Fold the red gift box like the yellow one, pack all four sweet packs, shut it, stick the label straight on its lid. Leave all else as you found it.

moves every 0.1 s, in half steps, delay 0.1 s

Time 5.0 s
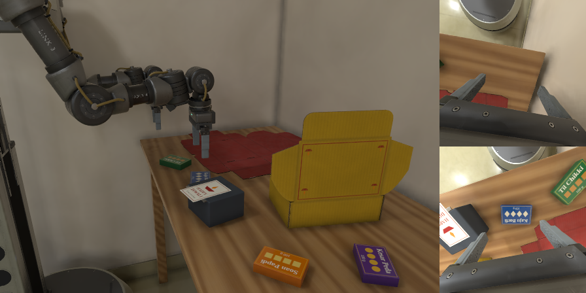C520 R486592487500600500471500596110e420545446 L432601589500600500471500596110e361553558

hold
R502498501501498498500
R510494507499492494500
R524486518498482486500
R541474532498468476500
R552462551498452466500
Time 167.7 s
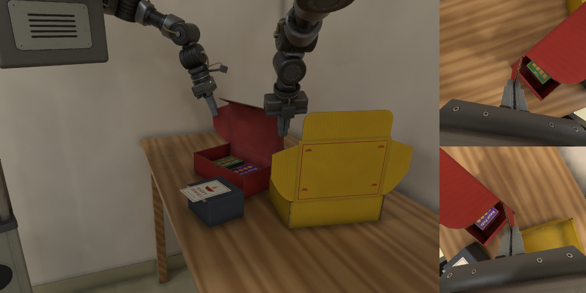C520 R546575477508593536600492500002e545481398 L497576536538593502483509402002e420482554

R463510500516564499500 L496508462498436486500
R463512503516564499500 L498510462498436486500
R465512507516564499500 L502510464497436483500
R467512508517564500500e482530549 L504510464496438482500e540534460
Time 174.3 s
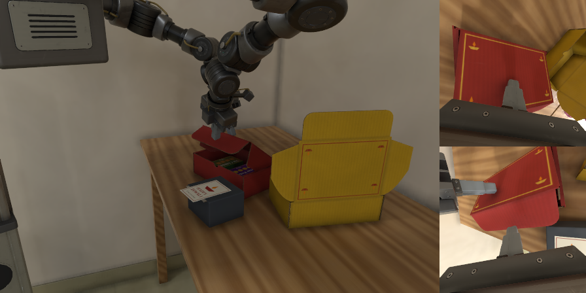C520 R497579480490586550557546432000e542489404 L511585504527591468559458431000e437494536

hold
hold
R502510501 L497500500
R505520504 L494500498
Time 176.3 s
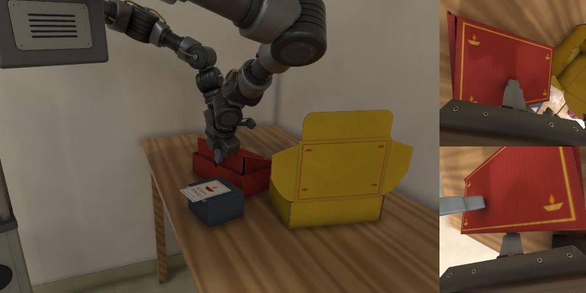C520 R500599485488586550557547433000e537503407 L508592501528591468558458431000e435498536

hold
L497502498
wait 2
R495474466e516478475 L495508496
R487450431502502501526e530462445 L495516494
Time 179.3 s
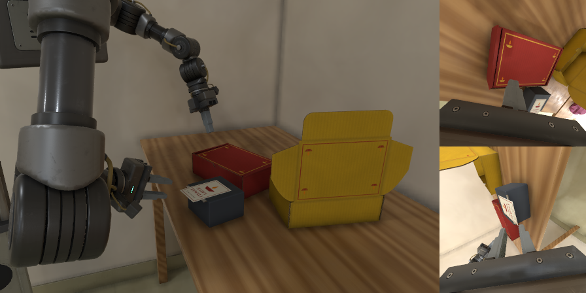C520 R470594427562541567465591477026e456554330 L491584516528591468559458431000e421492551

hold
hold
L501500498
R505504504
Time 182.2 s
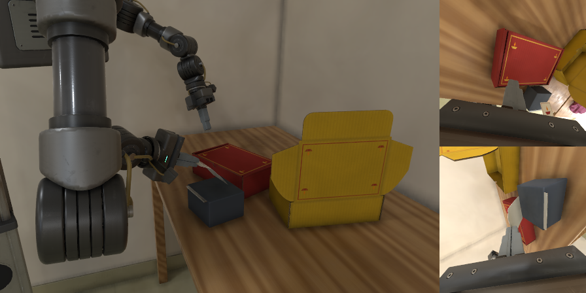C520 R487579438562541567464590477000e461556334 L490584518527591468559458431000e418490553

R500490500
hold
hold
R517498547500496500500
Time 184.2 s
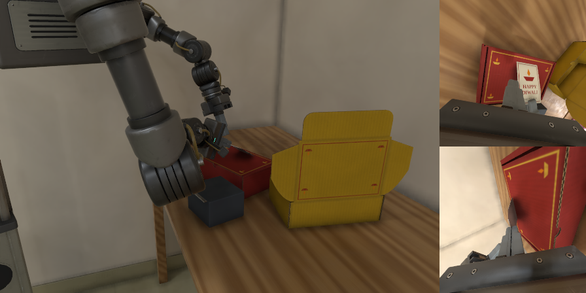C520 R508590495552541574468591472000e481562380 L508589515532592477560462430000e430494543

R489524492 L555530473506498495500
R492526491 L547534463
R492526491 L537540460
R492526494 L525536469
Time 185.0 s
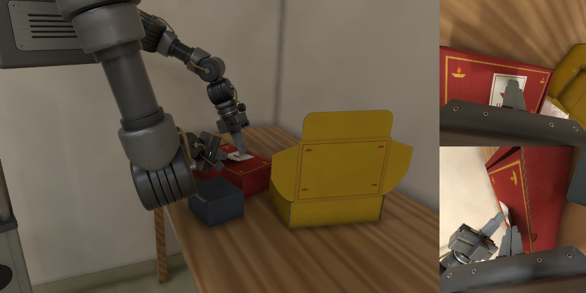C520 R505598493552541574468591472000e477563379 L521601506535592481560462429000e443505523

hold
hold
R498498499500500500512
R498496499
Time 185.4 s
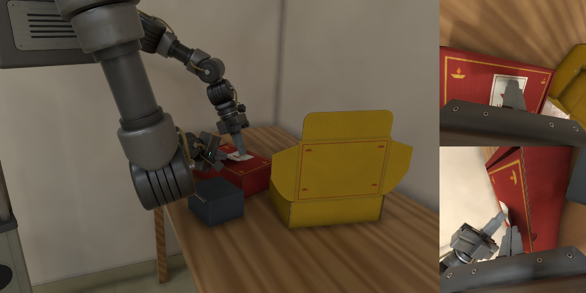C520 R505598493553541574468591473000e477563379 L521602506535592481560462429000e443505522

R500494500
R500494500
R493494492
R482496484
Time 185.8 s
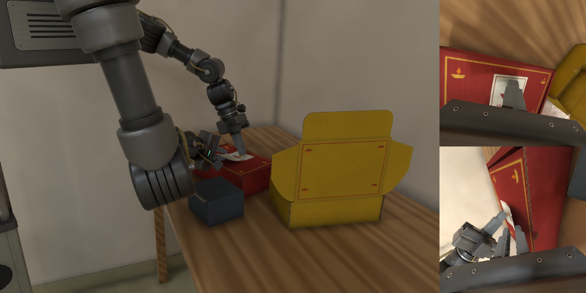C520 R504597493553541574468591473012e477563379 L521602506535592481560462429000e443505522

R472492474
R464486468500500500512 L498504499
R455474460 L495492496
R451466452500500500540e478502459 L489482492
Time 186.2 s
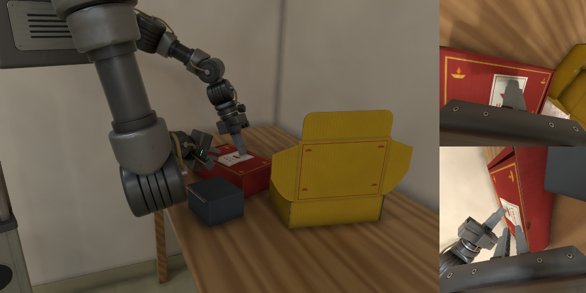C520 R498595487553541574468591472012e474564375 L521602506535592481560462429000e443505522

R470456436500500500540 L471482476
R497452423501500498540 L456492462e480488537
R514450416501500498540 L464512468e486504519
R517454420500500500540 L482526484
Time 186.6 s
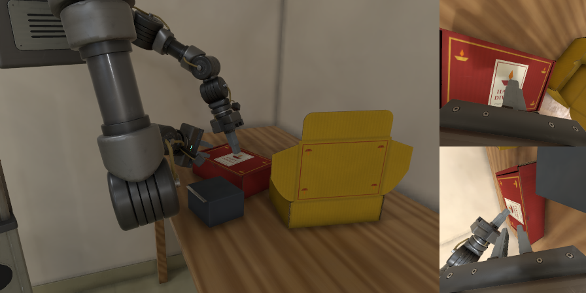C520 R493586474552541575468591472026e472563364 L514599501535592481560462429000e440503528

R514470448500500500527 L495524496
L500506500
L497492498
L492480491
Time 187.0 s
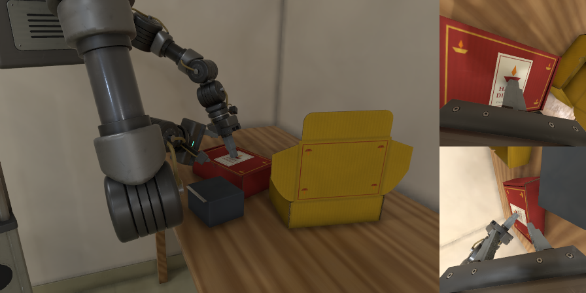C520 R495581465552541575468591472060e475560353 L513602500535592481560462429000e438505529

L472480474
L455492460
L459514465
L479526485
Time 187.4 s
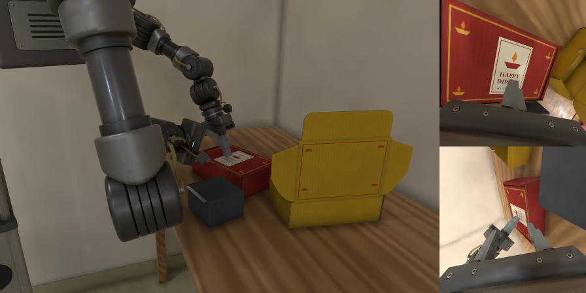C520 R495581465552541575468591472060e475561353 L507599494535592481560462429000e436503533

L495524496
L501508498
L501488498
L499468502502500501540
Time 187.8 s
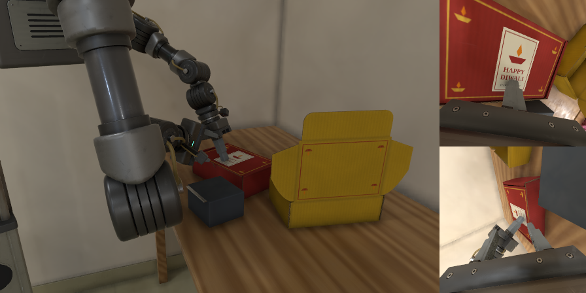C520 R495581465552541575468591472060e475560353 L505602493535592481560462429000e435506533

L478446516500500500540
L453434533500500500540
L434436543500500500540
L428444541500500500532e444452566
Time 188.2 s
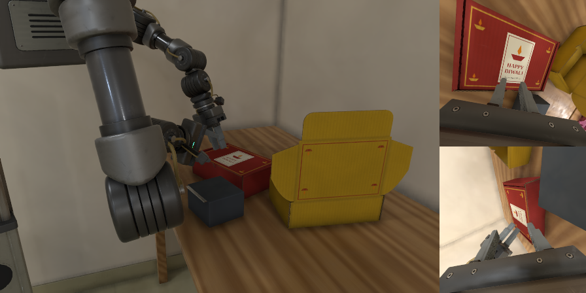C520 R496581465552541575468591472060e475561353 L500591497535592482560463429035e431500540

L422454542
L418460541499500502500
L415464542
L420468538
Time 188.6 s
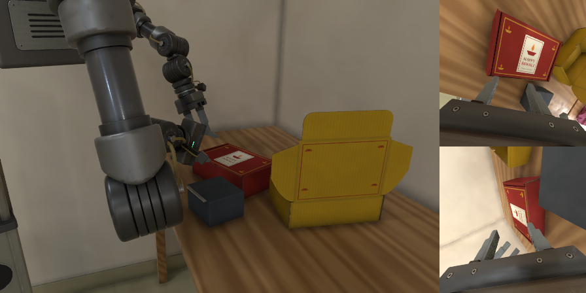C520 R495581465552541575468591472060e475560353 L484582506535592482560463429059e418491553

L448480524
L477492511
hold
hold
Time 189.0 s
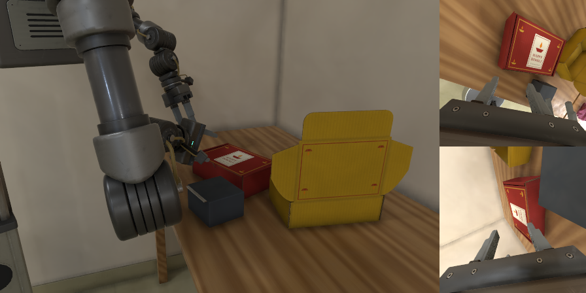C520 R495581465552541575468591472060e475560353 L475579510535592481560462430059e408488559

hold
hold
R497498500
R497498500
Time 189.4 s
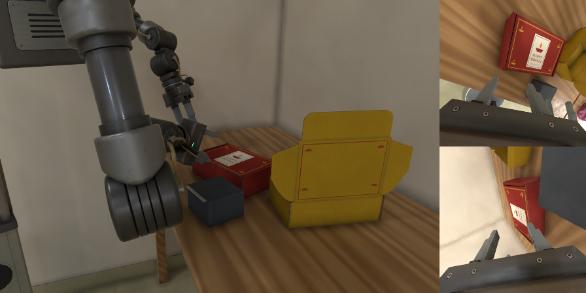C520 R495581465552541575468591472060e475560353 L475579510535592481560463429059e408488559

L500500500
hold
hold
hold
hold
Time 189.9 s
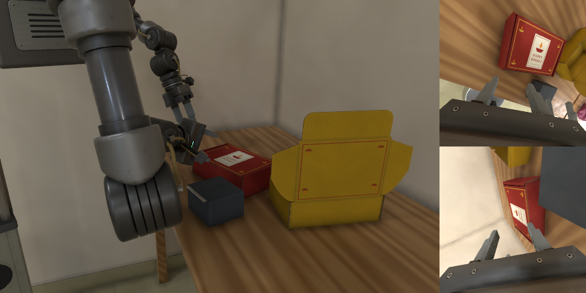C520 R495581465552541575468591472060e475561353 L475579510535592481560463429059e408488559

hold
hold
hold
hold
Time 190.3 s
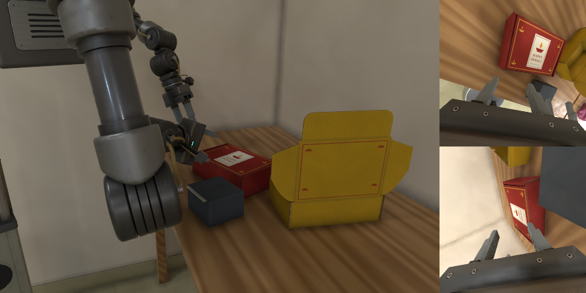C520 R495581465552541575468591472060e475561353 L475579510535592481560463429059e408488559

hold
hold
hold
hold
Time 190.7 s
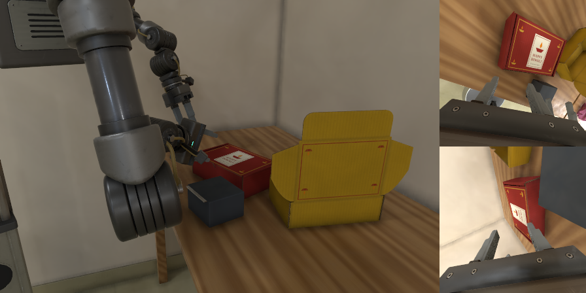C520 R495581465552541575468591472060e475561353 L475579510535592481560463429059e408488559

done
